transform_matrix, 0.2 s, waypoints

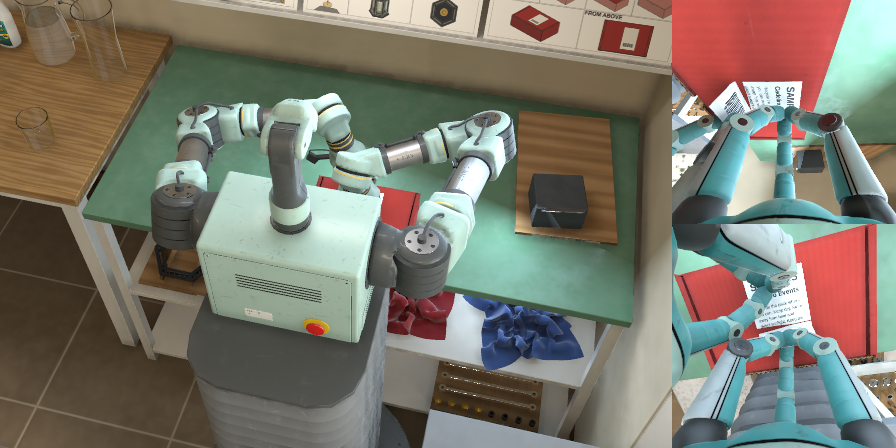R 387 -42 106, 33 0 -94, -63 -74 -22, 0, tips 0 -5 146, 6 2 146, -4 6 145. L 452 -33 105, -1 -34 -94, 87 46 -17, 0, tips 0 8 146, 7 -3 146, -6 -3 147. Base. Camera -760 -287 1553, 60 16 -79, 24 -97 -1
right matrix: 0.700 -0.633 0.330 0.387 -0.670 -0.742 -0.001 -0.042 0.245 -0.220 -0.944 0.106; gripper: 0.000; thumb: 0.000 -0.005 0.146; index: 0.006 0.002 0.146; middle: -0.004 0.006 0.145
left matrix: -0.496 0.868 -0.007 0.452 0.818 0.465 -0.339 -0.033 -0.292 -0.174 -0.941 0.105; gripper: 0.000; thumb: 0.000 0.008 0.146; index: 0.007 -0.003 0.146; middle: -0.006 -0.003 0.147
base: 0.000 0.000 0.000

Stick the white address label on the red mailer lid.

right matrix: 0.701 -0.633 0.328 0.387 -0.670 -0.743 -0.002 -0.041 0.245 -0.218 -0.945 0.105; gripper: 0.027; thumb: 0.000 0.017 0.131; index: -0.022 -0.012 0.123; middle: 0.019 -0.012 0.124
left matrix: -0.496 0.868 -0.003 0.452 0.816 0.465 -0.342 -0.039 -0.296 -0.172 -0.940 0.091; thumb: 0.000 0.005 0.145; index: 0.002 0.000 0.144; middle: -0.002 -0.001 0.144
